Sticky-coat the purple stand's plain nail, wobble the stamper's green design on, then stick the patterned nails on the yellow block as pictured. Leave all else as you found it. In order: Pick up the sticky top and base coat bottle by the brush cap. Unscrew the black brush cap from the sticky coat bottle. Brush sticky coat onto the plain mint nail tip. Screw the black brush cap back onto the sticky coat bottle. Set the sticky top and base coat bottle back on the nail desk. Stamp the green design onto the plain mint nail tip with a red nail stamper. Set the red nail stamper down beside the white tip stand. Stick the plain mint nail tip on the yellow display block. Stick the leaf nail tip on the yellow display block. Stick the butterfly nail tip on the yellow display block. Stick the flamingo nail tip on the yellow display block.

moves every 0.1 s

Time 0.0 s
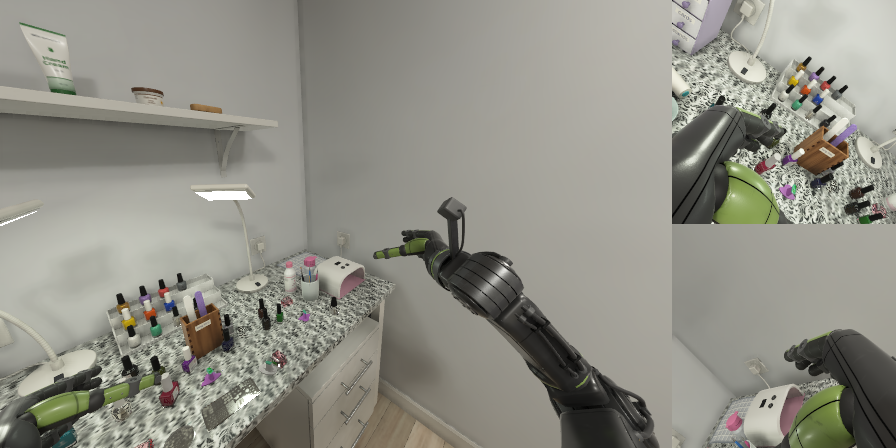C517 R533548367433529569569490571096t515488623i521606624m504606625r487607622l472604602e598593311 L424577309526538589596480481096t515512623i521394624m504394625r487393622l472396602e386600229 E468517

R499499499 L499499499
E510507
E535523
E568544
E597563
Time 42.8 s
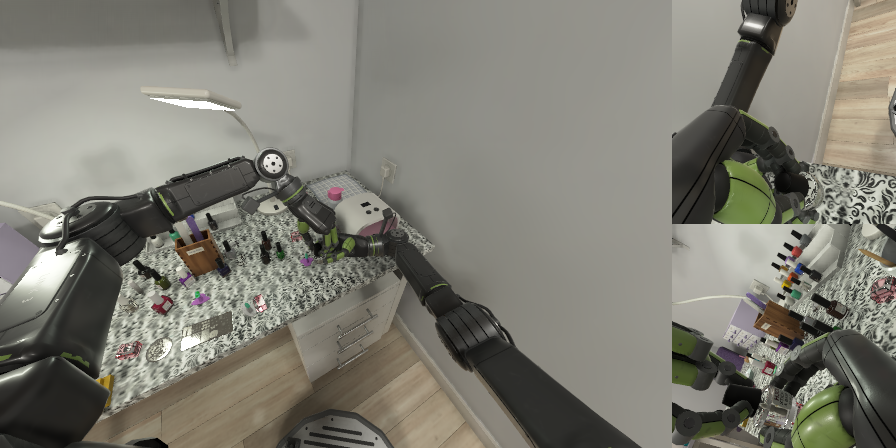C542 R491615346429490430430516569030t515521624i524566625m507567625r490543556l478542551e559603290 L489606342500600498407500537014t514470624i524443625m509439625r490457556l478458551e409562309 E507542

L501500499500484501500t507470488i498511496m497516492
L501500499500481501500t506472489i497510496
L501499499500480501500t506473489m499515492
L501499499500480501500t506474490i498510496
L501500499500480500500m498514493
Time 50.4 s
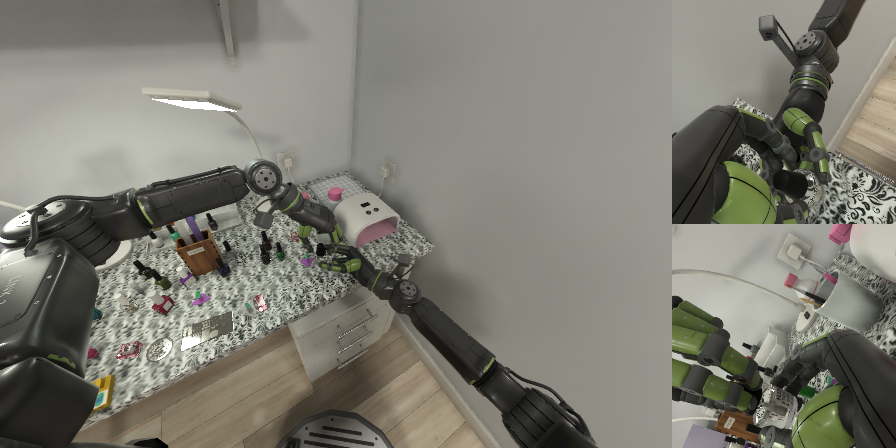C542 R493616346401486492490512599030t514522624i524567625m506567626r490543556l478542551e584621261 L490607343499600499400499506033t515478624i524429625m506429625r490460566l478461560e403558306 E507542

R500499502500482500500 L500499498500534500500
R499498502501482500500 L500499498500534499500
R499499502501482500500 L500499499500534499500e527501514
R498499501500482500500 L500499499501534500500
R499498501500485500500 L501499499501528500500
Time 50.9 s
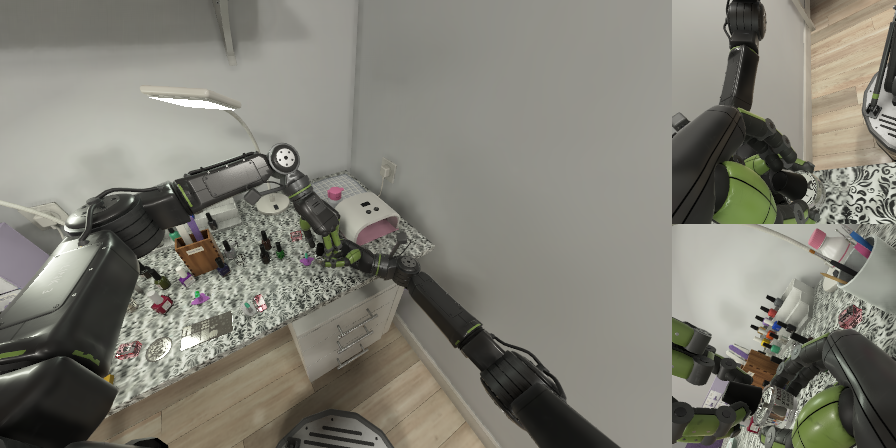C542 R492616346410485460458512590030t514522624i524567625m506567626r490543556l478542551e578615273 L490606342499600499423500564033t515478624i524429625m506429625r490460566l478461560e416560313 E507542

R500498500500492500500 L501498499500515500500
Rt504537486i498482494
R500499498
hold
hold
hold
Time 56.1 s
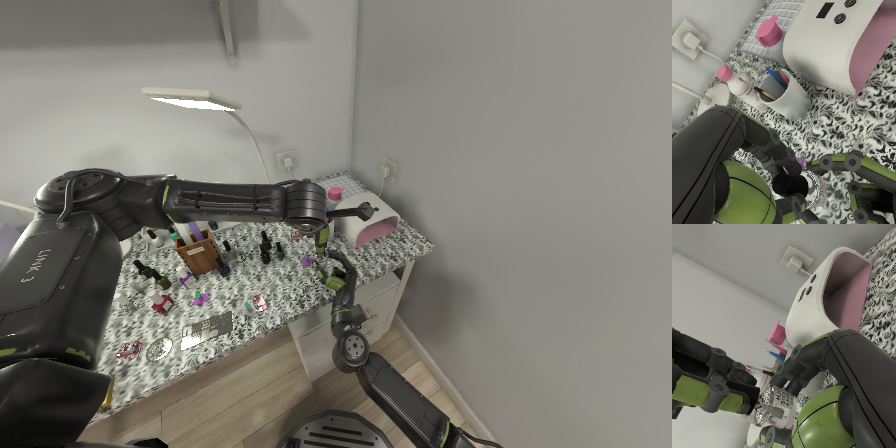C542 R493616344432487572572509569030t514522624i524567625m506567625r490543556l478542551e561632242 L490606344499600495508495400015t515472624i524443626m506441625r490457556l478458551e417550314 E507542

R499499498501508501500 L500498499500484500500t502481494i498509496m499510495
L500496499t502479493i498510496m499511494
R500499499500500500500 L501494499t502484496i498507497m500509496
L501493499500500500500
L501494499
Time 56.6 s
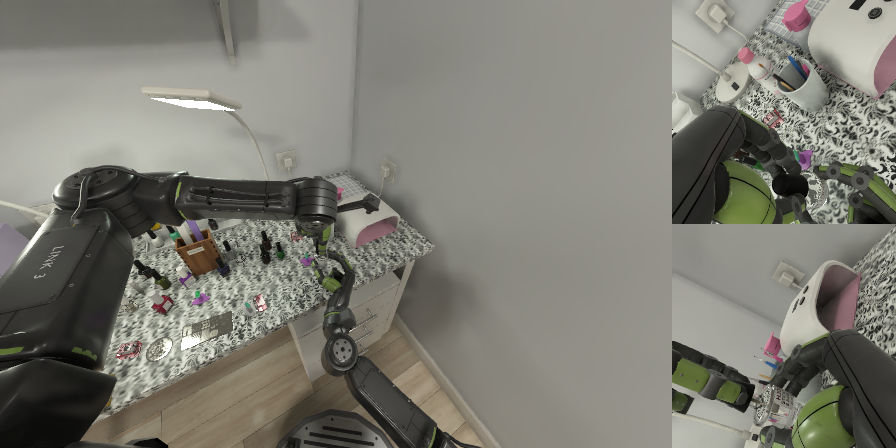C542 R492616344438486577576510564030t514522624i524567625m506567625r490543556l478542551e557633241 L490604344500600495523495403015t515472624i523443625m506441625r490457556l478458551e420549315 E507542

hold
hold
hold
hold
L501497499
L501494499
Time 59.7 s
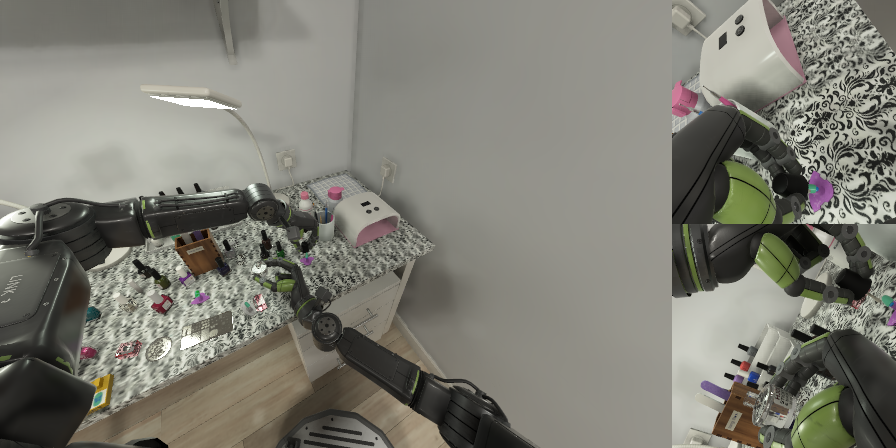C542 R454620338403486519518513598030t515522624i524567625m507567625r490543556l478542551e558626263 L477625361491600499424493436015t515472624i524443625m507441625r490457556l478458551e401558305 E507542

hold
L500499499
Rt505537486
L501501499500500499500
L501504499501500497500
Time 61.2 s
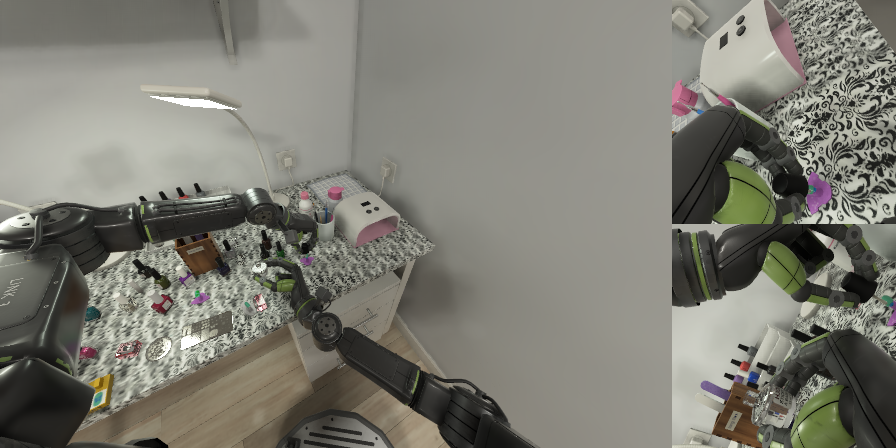C542 R454620338403486519518513598030t517522624i524567625m507567625r490543556l478542551e558626263 L477627361495600500424496436015t515471624i524443625m507441625r490457556l478458551e400560304 E507542

hold
L502499499
L502500499500499499500
L501500499t502484496i499506498
L500499499500500500500
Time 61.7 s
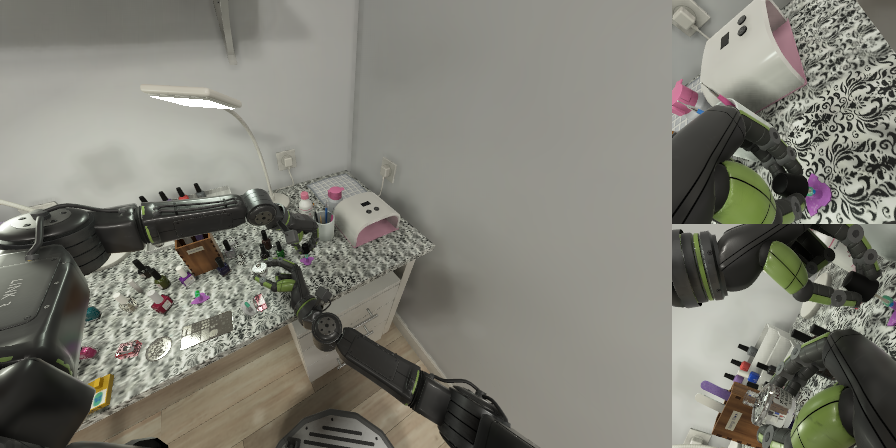C542 R454620338403486519518513598030t517522624i524567625m507566625r490543556l478542551e558626263 L478627361496600500424497435015t515472624i524443625m507441625r490457556l478458551e400560304 E507542

L500499500
L500499501
L500499502
L500499502
L500499502
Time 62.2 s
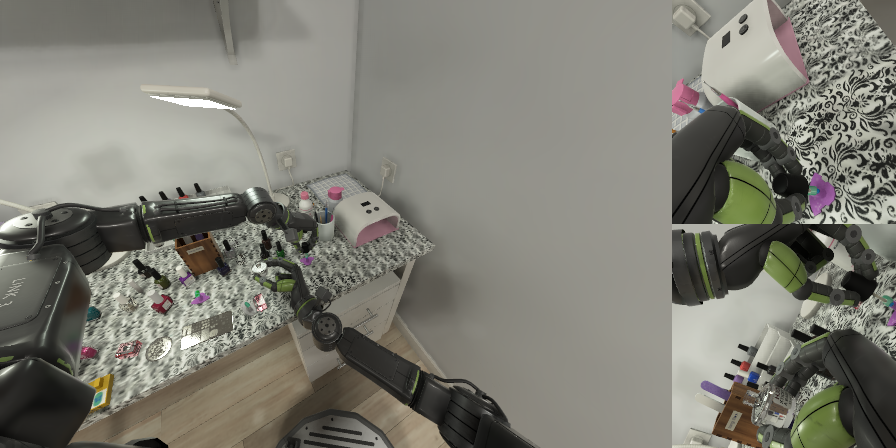C542 R454620338403486519518513598030t517522624i524567625m507567625r490543556l478542551e558626263 L477627363495600500424496435015t515472624i524443625m507441625r490457556l478458551e401560305 E507542

L501499502
L501499502
L500499502
L500499502
Rt502538486 L500499502
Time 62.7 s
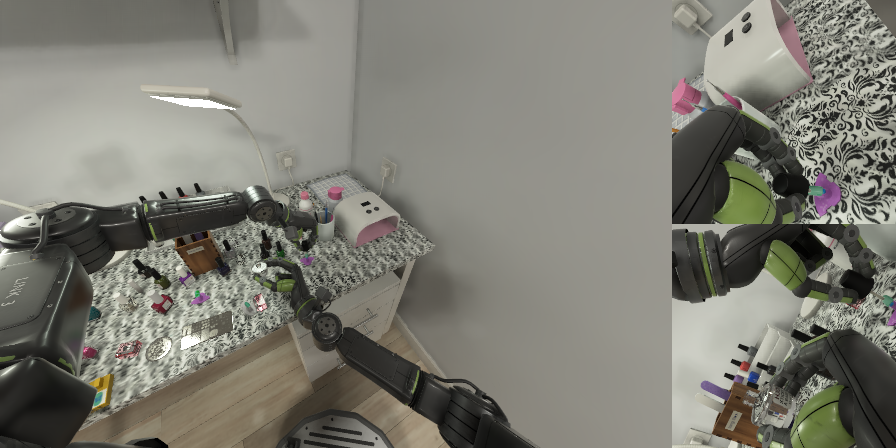C542 R454620338403486519518513598030t517522624i524567625m507567625r490543556l478542551e558626263 L477627364495600500424496435015t515472624i524443625m507441625r490457556l478458551e401560305 E507542

L501499502
L501499502
hold
hold
L501496500
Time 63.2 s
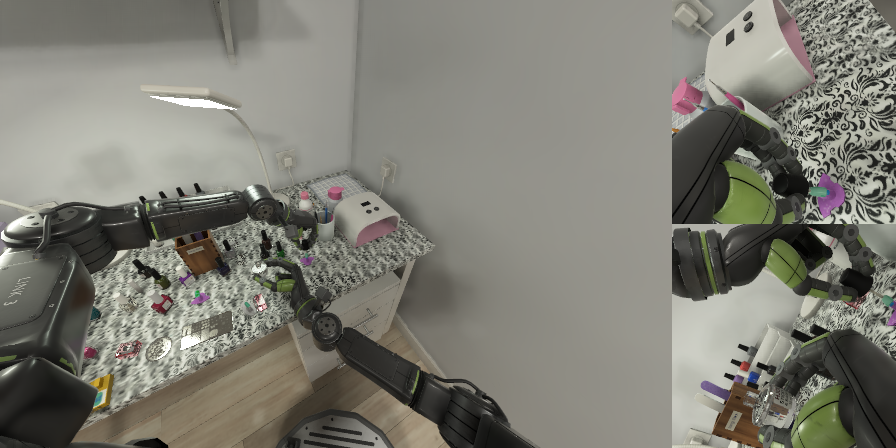C542 R454620338403486519518513598030t516522624i524567625m507567625r490543556l478542551e558626263 L477627365495600500424496435015t515472624i524443625m507441625r490457556l478458551e402560305 E507542

L500493500t503483495i498505498m499511494
L500489500
L500487500e501492501
Re499498500 L501491500
L501496499
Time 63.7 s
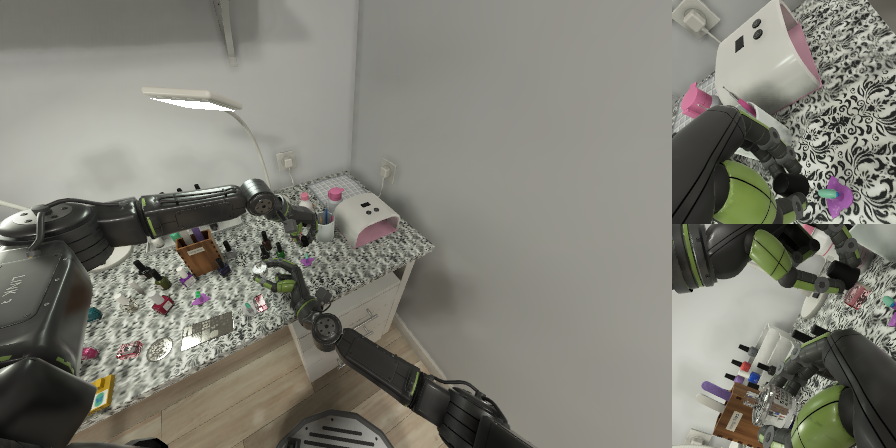C542 R454621338403486519518513598030t516522624i524567625m507567625r490543556l478542551e558626262 L477624366495600500424496435015t516472624i524443625m507441625r490457556l478458551e402558305 E507542

hold
hold
hold
L490483486
L478468472
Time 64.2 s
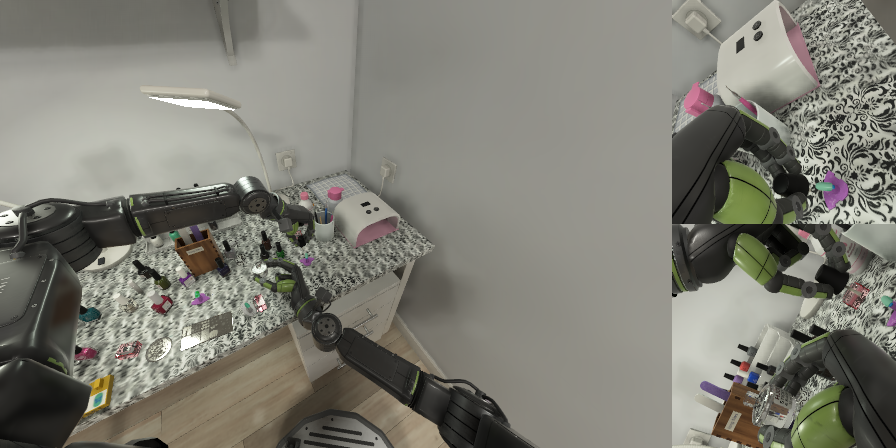C542 R454621337403486519518513598030t516522624i524567625m507567625r490543556l478542551e558626262 L473619362495600500424496435015t516472624i524443625m507441625r490457556l478458551e399557303 E507542

L471464463t501482495i499506498
L469467459t501480494i498507498m499512494e466485465
L468468459t501478492i498509497m499513493
L469470460t501477492m499514493
L474479465
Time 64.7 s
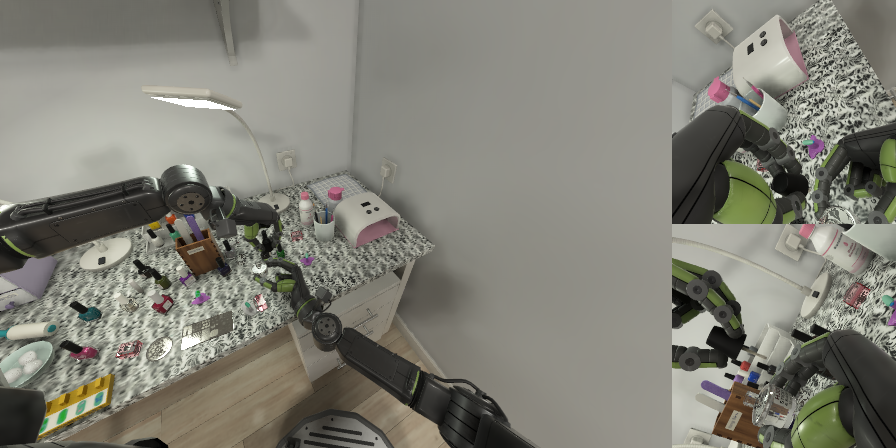C542 R454621338403486519518513598030t516522624i524567625m507567625r490543556l478542551e558626263 L457602341496600501424497435014t516471624i524443625m506440625r490457556l478458551e381551283 E507542

L480489473
L489496485
L497499494t501481494i498508497m499513493
Lt501485496i499506498m499512494
hold
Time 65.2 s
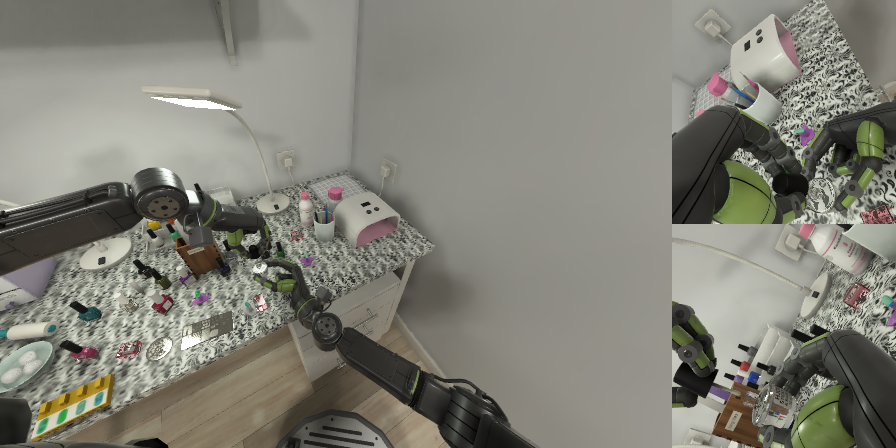C542 R454621338403486519518513598030t516522624i524567625m507567625r490543556l478542551e558626263 L453601336496600500424497435014t515471624i524443625m506440625r490457556l478458551e376551275 E507542

hold
Rt504538486 Lt501484495
hold
hold
L501500499499500501500
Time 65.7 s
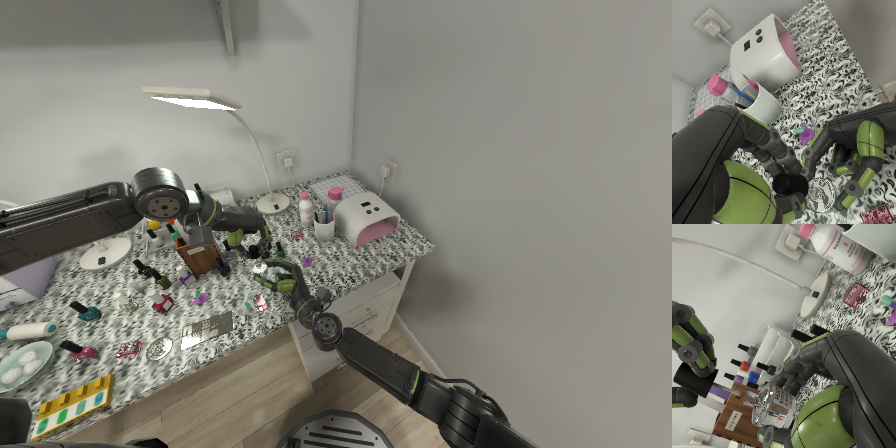C542 R454621338403486519518513598030t516522624i524567625m507567625r490543556l478542551e558626263 L453601336495600500424496435014t515471624i524443625m506440625r490457556l478458551e376551275 E507542

L500502499
L500507499
L500512499
L501515499
L501514499
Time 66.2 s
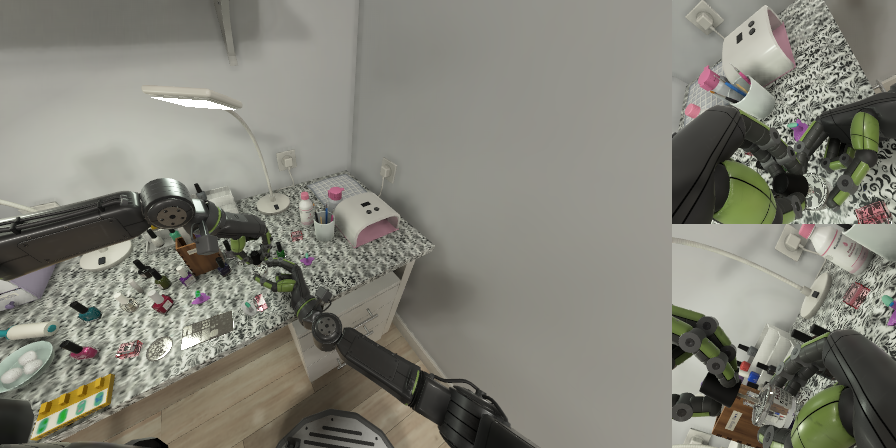C542 R454621338403486519518513598030t516522624i524567625m507567625r490543556l478542551e558626263 L453606336495600499424495435014t515471624i524443625m506440625r490457556l478458551e376553276 E507542

L501508499
L501500499
L501490499
L501482499
L501479499
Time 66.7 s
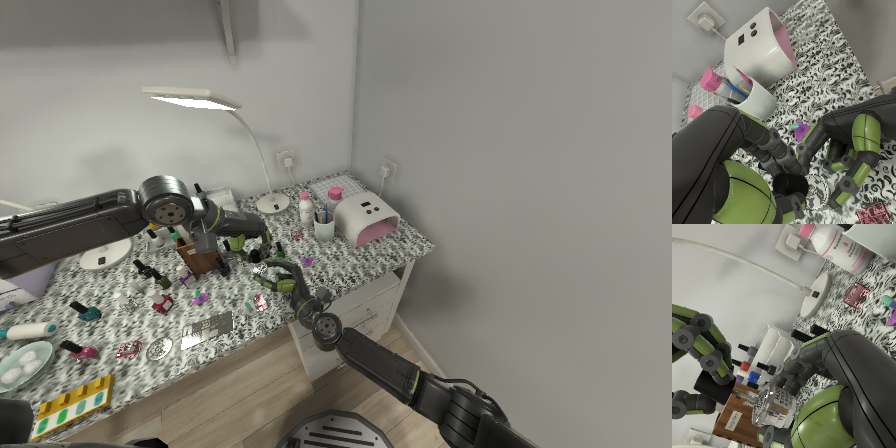C542 R454621338403486519518513598030t516522624i524567625m507567625r490543556l478542551e558626263 L453604336495600499424495435014t515471624i524443625m506440625r490457556l478458551e376552276 E507542

L501481499
L501488499
hold
hold
hold
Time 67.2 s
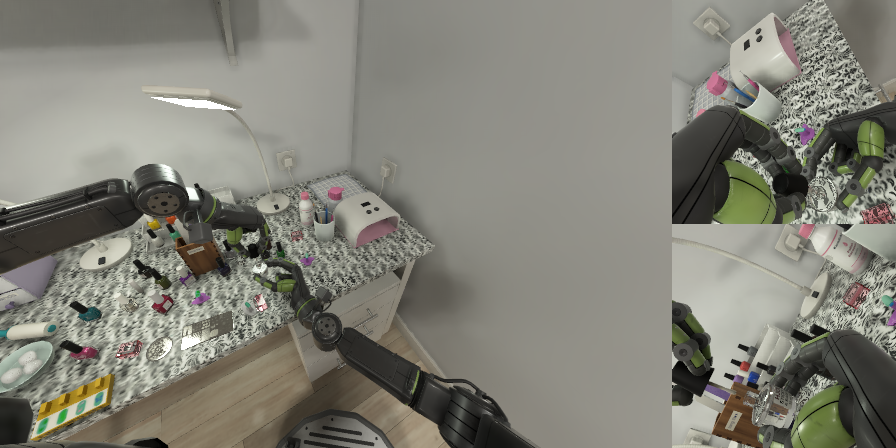C542 R454621338403486519518513598030t516522624i524567625m507567625r490543556l478542551e558626263 L453600336495600499424495435014t515471624i524443625m506440625r490457556l478458551e376551276 E507542

hold
L514505511e509496516
L527513523
L534518531
L535521533t500482495m499513494
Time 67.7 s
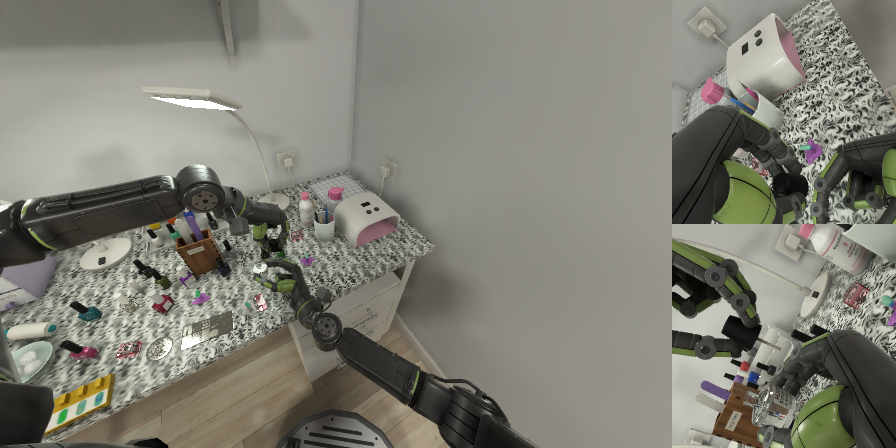C542 R454621338403486520518513598030t516522624i524567625m507567625r490543556l478542551e558626263 L464607347494600498424495435014t515471624i524443625m506440625r490457556l478458551e383551288 E507542

L535523532500500499500t501480493i498508497m499514493
L533525530t501477492i498509497m500515492
L528529526
L522532520e525512520
L512528511
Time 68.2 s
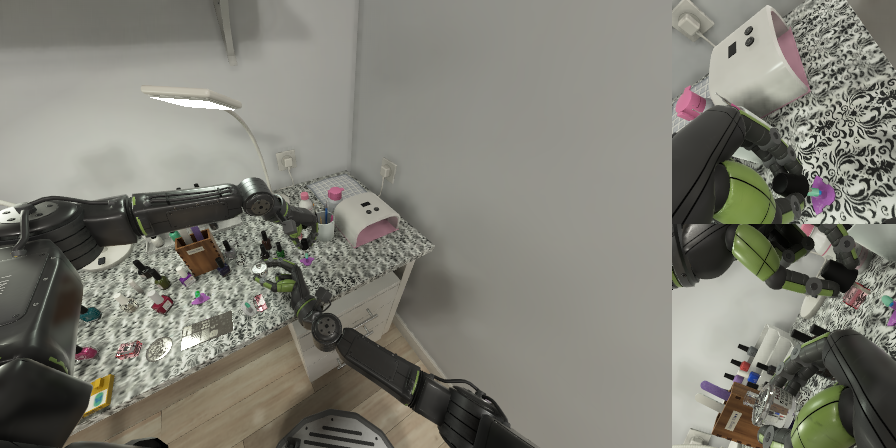C542 R454621338403486520518513598030t516522624i524567625m507567625r490543556l478542551e558626263 L478623361495600498424495435014t514471624i525443625m508440626r490457556l478458551e400557304 E507542

L504520504
L501510500t502481494i498506498m497514493
Lt502484495i498504498m498513493
hold
hold
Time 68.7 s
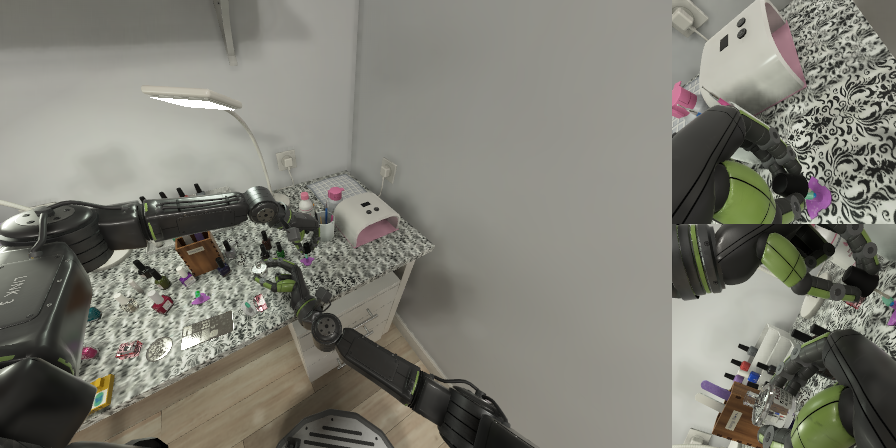C542 R454621338403486519518513598030t516522624i524567625m507567625r490543556l478542551e558626263 L479627361495600498424495435014t514471624i524443625m507440625r490457556l478458551e402559305 E507542

Li499505499m499512494
hold
hold
L500499498501500501500
L500501498
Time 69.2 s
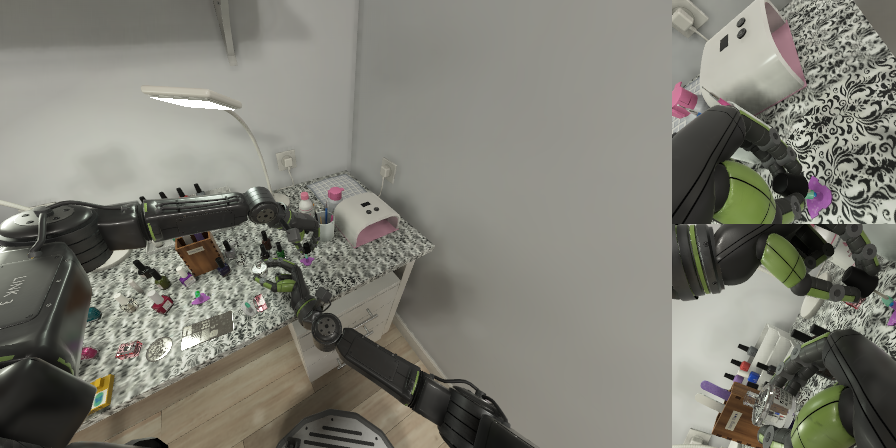C542 R454621338403486519518513598030t516522624i524567625m507567625r490543556l478542551e558626263 L479627361495600499424495435014t514471624i524443626m507440625r490457556l478458551e401559305 E507542

L500501498501500502500t503484495
L500501498502500502500
hold
L501500499
L501499500
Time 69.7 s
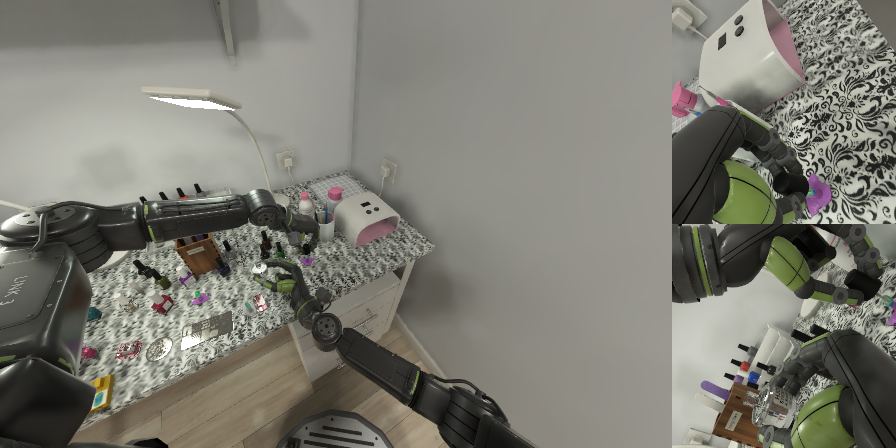C542 R454621338403486519518513598030t516522624i524567625m507567625r490543556l478542551e558626263 L478628361493600501424495435014t516471624i524443626m507440625r490457556l478458551e401559305 E507542

L500499501
L500498502
L500498502
L500499503
L500499503
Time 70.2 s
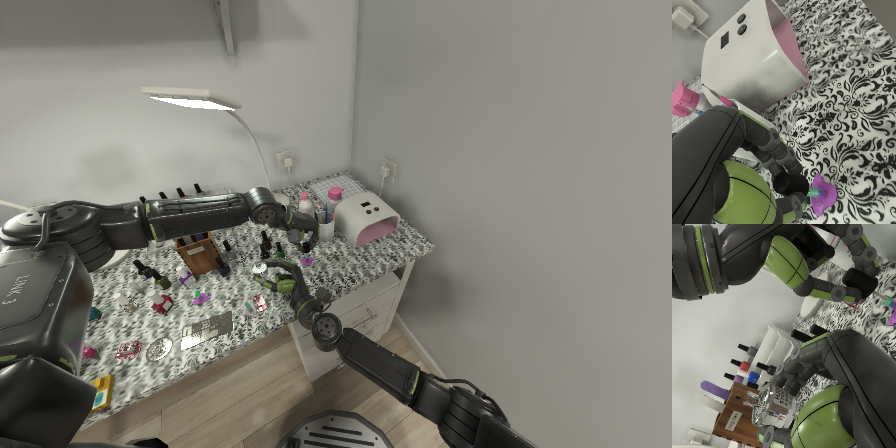C542 R454621338403486519518513598030t516522624i524567625m507567625r490543556l478542551e558626263 L478628363493600501424495435014t516471624i524442626m507440625r490457556l478458551e402559305 E507542

L501499502
L500499501
L500499502
L500499502
L500499502
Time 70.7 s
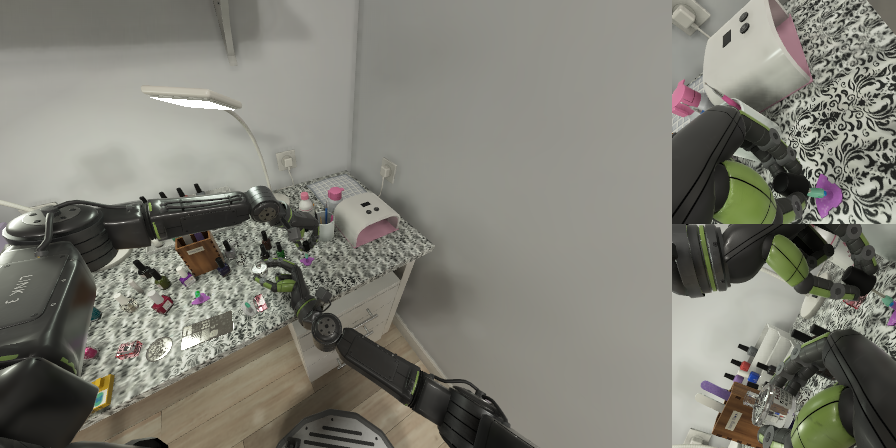C542 R454621338403486519518513598030t516522624i524567625m507567625r490543556l478542551e558626263 L478628364493600501424495435014t516471624i524442626m507440625r490457556l478458551e403560306 E507542

L500499502
hold
L501498499
L500495499t501485496
L500492500
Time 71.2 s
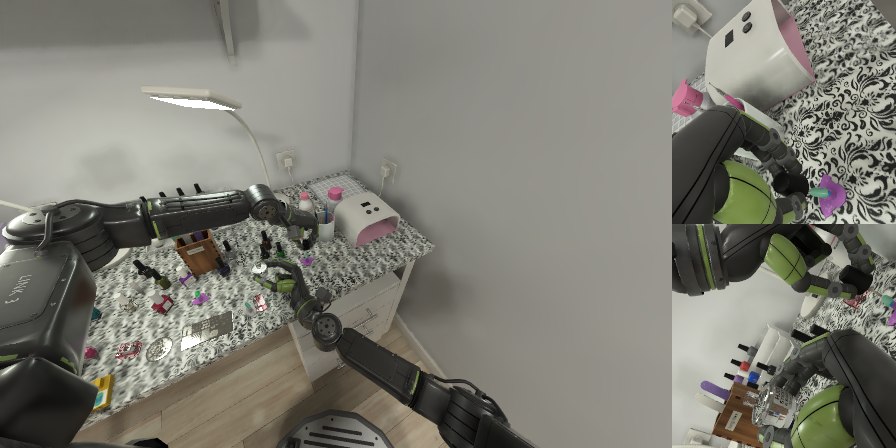C542 R454621338403486519518513598030t516522624i524567625m507567625r490543556l478542551e558626263 L477627365493600501424495435015t516471624i524443626m507440625r490457556l478458551e403560306 E507542

L501489500
L501488500
L501492500
hold
hold
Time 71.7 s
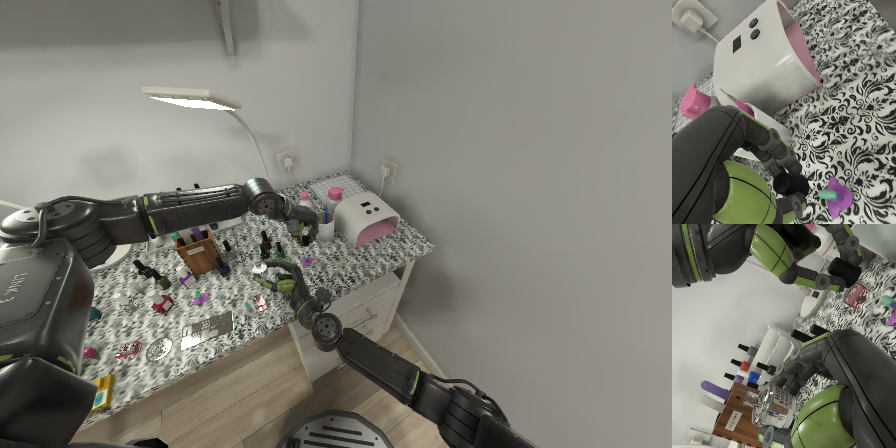C542 R454621338403486519518513598030t516522624i524567625m507567625r490543556l478542551e558626263 L478624366493600501424495435015t516471624i524443626m507440625r490457556l478458551e403558306 E507542

Rt505538486
hold
hold
L502503495499500500500
L503507491
